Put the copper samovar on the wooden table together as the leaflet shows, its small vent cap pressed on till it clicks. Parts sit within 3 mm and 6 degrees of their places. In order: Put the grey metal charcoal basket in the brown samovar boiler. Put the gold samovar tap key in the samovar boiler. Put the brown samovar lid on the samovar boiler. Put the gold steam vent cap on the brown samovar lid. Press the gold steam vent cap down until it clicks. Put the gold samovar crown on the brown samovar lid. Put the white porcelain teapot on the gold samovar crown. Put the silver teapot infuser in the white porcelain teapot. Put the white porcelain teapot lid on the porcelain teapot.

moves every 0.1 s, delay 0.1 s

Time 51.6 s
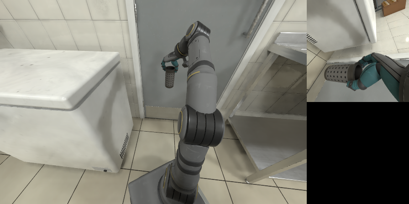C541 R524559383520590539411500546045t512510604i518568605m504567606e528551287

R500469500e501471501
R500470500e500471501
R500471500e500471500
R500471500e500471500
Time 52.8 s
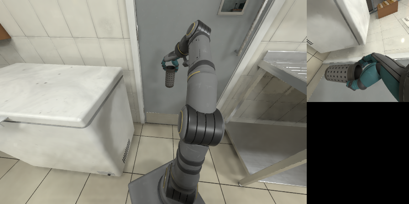C541 R524559383520590539411500546045t513510605i518568605m504567605e528552287

R500469500e500470500
R500470500e500470500
R500470501e500470500
R500469501e500470500
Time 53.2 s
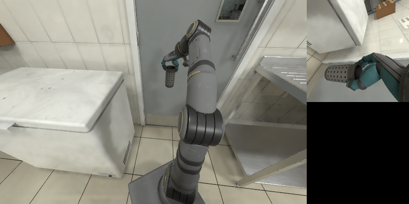C541 R524559383520590539411500546045t513510605i518568605m504567605e528552287

R500470501e500470500
R500468500e500470500
R500470500e500470499
R500469500e500470500
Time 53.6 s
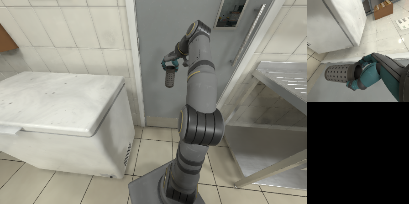C541 R524559383520590539411500546045t513510605i518568605m504567605e528552287

R500471500e500470499
R500470500e500470500
R499470500e500470500
R500470500e500470500
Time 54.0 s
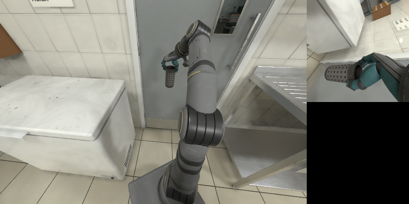C541 R524559383520590539411500546045t513510605i518568605m504567605e528552287

R500469501e500471501
R500470501e500471500
R500469501e500471501
R500470500e500470500
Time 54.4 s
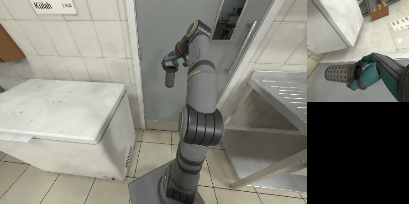C541 R524559383520590539411500546045t513510605i518568605m504567605e528552287

R500470500e500470500
R500470500e500470499
R500470500e500470500
R500470500e500470500
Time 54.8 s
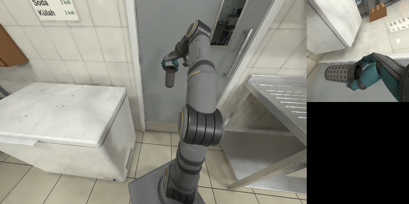C541 R524559383520590539411500546045t513510605i518568605m504567605e528553287

R500472500e499470499
R500475501e499470497
R500480501e499473497
R500485501e499480497
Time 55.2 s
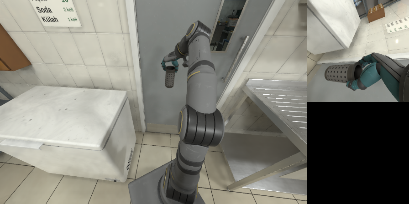C541 R524561383520590539411500546045t513510605i518568605m504567605e528551286

R500489500e500487498
Rt500521497
R500496500
hold
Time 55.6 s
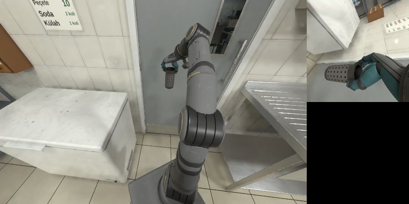C541 R524561383520590539411500546045t513510605i518568605m504567605e528551286

hold
hold
R500497500
R500492500e500494500
R500485500e500486500
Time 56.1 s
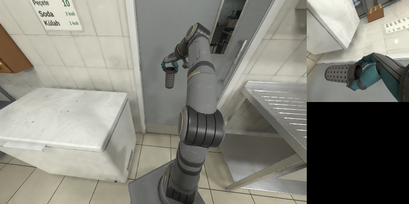C541 R524561383520590539411500546045t513510605i518568605m504567605e528551286

R500477501e500478500
R500469501e500473502
R500464501e500471504
R500464500e500470503
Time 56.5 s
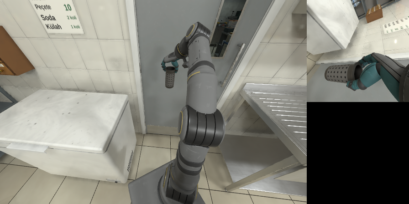C541 R524560383520590539411500546045t513510605i518568605m504567605e528551286

R500467500e500470501
R500470500e500470500
R500470501e500470500
R500469501e500470500
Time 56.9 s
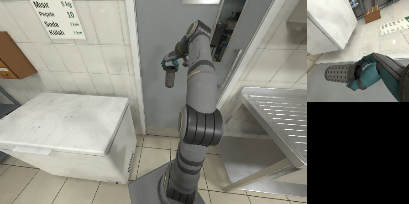C541 R524559383520590539411500546045t513510605i518568605m504567605e528552287

R500469501e500470500
R500469500e500470500
R500470500e500470500
R500469500e500470500
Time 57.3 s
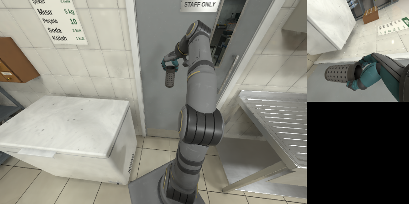C541 R524559383520590539411500546045t513510605i518568605m504567605e528552287

R500470500e500470500
R500473501e500470498
R500479501e499472496
hold
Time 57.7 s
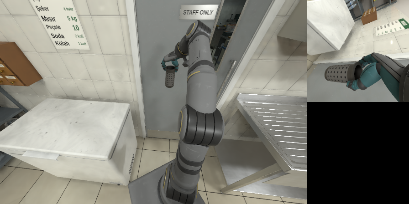C541 R524560383520590539411500546045t513510605i518568605m504567605e528551286

hold
hold
hold
hold
B497500502
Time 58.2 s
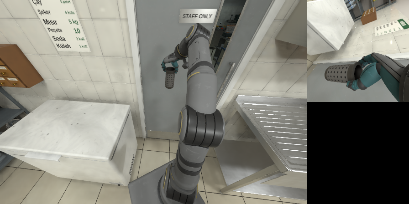C541 R524561383520590539411500546045t513510605i518568605m504567605e528551286

B492500505
B486501510
B480501514
B474501519
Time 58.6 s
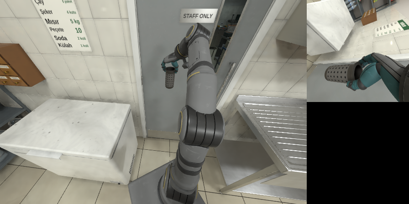C541 R524561383520590539411500546045t513510605i518568605m504567605e528551284

B468501523
B462502527
B457502530
B451501534
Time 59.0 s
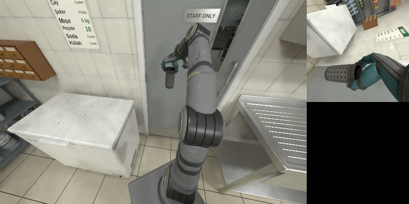C541 R524561383520590538411500546045t513510605i518568605m504567605e528551285

B447501538
B442501541
B438502544
B434501547
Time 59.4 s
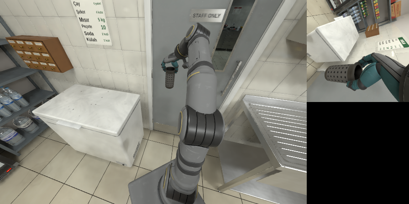C541 R524561383520590539411500546045t513510605i518568605m504567605e529551283

B431501550
B427501551
R501499500 B425501553
B423501555
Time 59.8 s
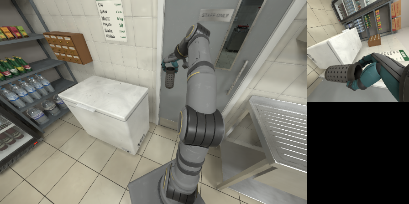C541 R524561383520590539411500546045t513510605i518568605m504567605e528551286

B421500556
Rt502520497 B419501557
B419501557
B419501558
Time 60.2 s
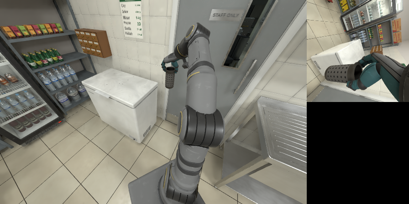C541 R524561383520590539411500546045t513510605i518568605m504567605e529551282

B419500558
B420500557
B421501556
B423501555
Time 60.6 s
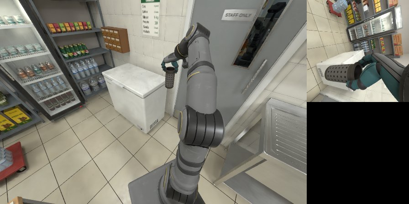C541 R524561383520590539411500546045t514510605i518568605m504567605e528551286

B424501553
B427501551
B430501550
B434501548
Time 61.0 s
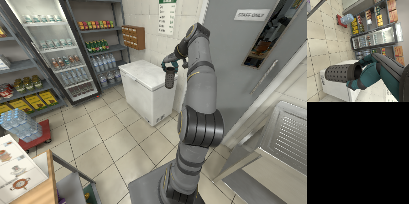C541 R524561383520590539411500546045t514510605i518568605m504567605e529551283

B437501545
B442501541
B446501538
B451501535
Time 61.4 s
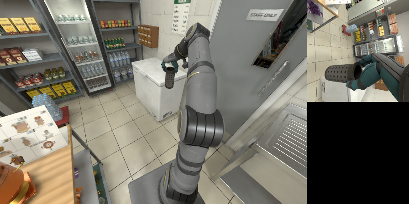C541 R524561383520590539411500546045t514510605i518568605m504567605e529551284

B456501531
Rt500521497 B462501527
B467502523
B473502520
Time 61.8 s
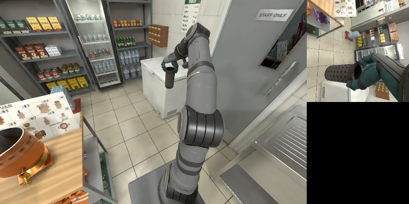C541 R524561383520590539411500546045t513510605i518568605m504567605e528551285

B479501515
B485500511
B491500506
B496501503
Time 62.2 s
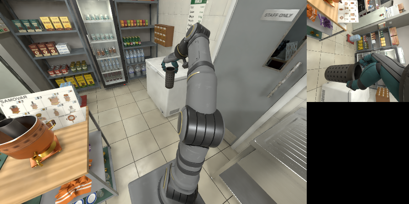C541 R524561383520590539411500546045t513510605i518568605m504567605e528551286

B500506500
B501513500
B501521499
B501529500
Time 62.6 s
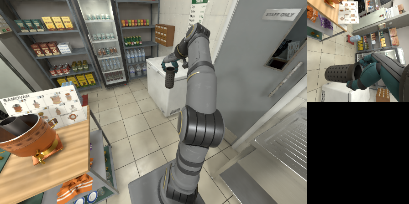C541 R524561383520590538411500546045t513510605i518568605m504567605e527551285

B501537500
B501544500
B502550499
B502556499
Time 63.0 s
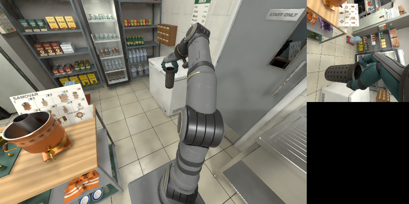C541 R524561383520590539411500546045t513510605i518568605m504567605e525551285

B502562500
B502567500
B502571500
B502574500
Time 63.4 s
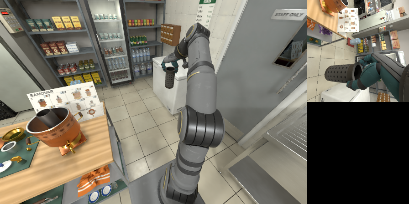C541 R524561383520590539411500546045t513510605i518568605m504567605e525551284

B502576500
B503578499
B503579499
B502579500
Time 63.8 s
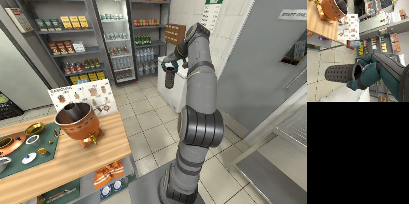C541 R524561383520590539411500546045t513510605i518568605m504567605e524551284

B502577500
B502575500
B502573499
B502570499
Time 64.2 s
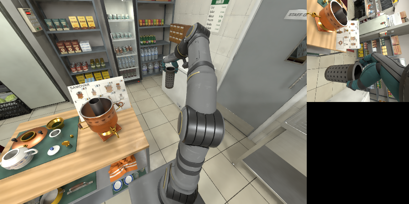C541 R524561383520590539411500546045t513510605i518568605m504567605e525551284

B502566499
B502561500
B502555500
B502548500
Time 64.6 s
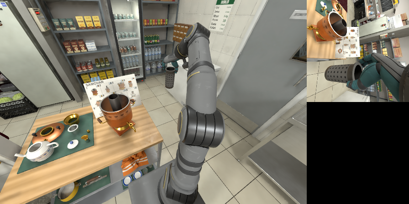C541 R524561383520590539411500546045t513510605i518568605m504567605e528551286

B501541500
B501534500
B501527500
B501519500
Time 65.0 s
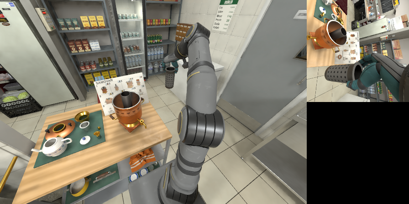C541 R524561383520590539411500546045t513510605i518568605m504567605e527551286

B500511500
hold
hold
hold
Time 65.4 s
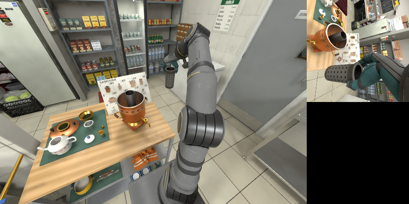C541 R524561383520590539411500546045t513510605i518568605m504567605e528551286

hold
hold
B501502500
B503510500
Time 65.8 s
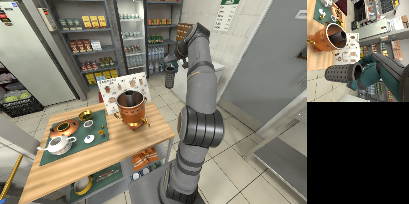C541 R524561383520590539411500546045t513510605i518568605m504567605e528551286

B507523500
B511537501
B515548501
B518557501
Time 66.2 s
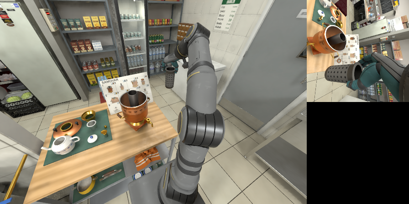C541 R524561383520590539411500546045t513510605i518568605m504567605e525551285

B520562501
B521565502
B520565502
B519562501
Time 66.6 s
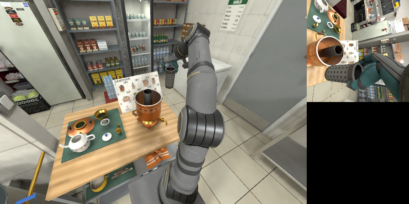C541 R524561383520590539411500546045t513510605i518568605m504567605e525551285

B517555501
B515545501
B511533501
B506520500
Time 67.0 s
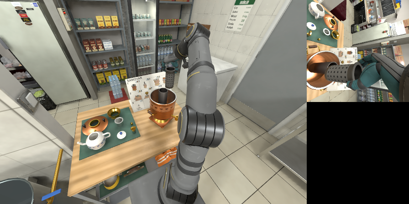C541 R524561383520590539411500546045t513510605i518568605m504567605e528551286

hold
hold
hold
hold
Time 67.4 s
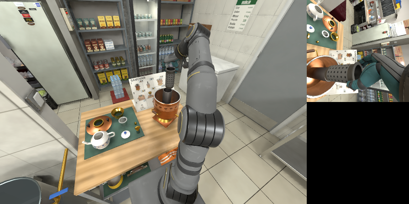C541 R524561383520590539411500546045t513510605i518568605m504567605e528551286

hold
hold
hold
R500502506
R500504511500500501500
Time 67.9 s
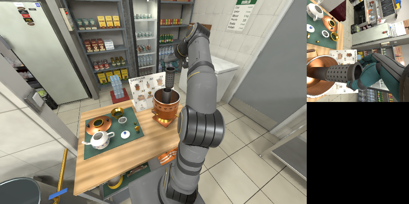C541 R524561383520590539411500546045t513510605i518568605m504567605e528551286

R500508520499500502500
R500511525499500503500
R500512526499500503500
R500513523
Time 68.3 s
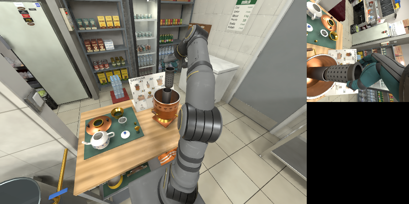C541 R524563387518591538411499546045t513510605i518568605m504567605e529552290

R501512516
R501513510500500501500
R501512505
R500511502
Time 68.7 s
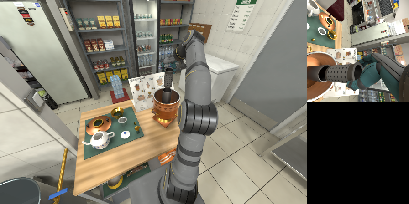C541 R524568393517591537411497546045t513510605i518568605m504567605e530554295

hold
hold
R500501500
hold
